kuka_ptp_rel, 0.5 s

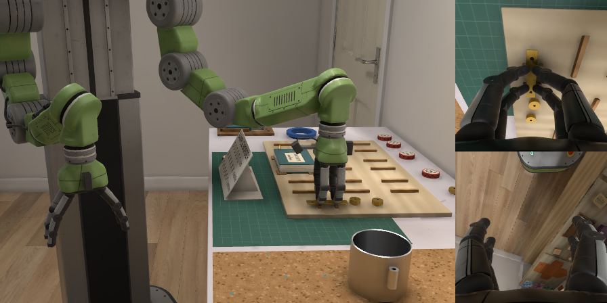R joints -10 -33 66 79 120 148 40, 405 -140 30, 0 0 -100, 0 100 0, 126, tips 18 -74 147, 18 74 147, -18 74 147, -18 -74 147. L joints 24 9 40 63 122 146 71, 515 391 37, 0 0 -100, -89 45 0, 2, tips 18 8 147, 18 -10 147, -18 -10 147, -18 11 147. Torso joints 671. Base. Camera 1339 -315 490, -84 45 -31, 47 88 0

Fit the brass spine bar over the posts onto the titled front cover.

R: PTP_REL {A1 -0.01, A2 -0.12, A3 0.03, A4 0.12, A5 0.00, A6 0.00, A7 0.01}
L: PTP_REL {A1 1.84, A2 -5.10, A3 13.17, A4 -3.81, A5 -8.92, A6 10.63, A7 -10.77}
L: GRIP(0.2)
